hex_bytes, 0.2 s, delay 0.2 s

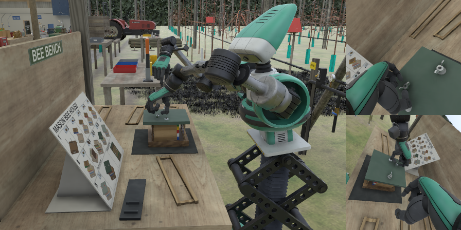R -44 321 1529, 0 100 0, -35 0 -94, 21, tips 15 22 125, 15 72 126, 6 43 74, -10 40 66, -21 39 59. L -64 415 1299, 0 100 0, 98 0 -18, 13, tips 17 -27 107, 17 -67 108, 6 -44 74, -9 -40 66, -21 -39 60. Base. Camera 547, 0 30 95, 100 0 0

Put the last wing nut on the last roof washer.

800800800800800800C808008008008008008008008008008008008008008008008017FA833800800800DE3800800800800800800800800800800800800800800800800800800
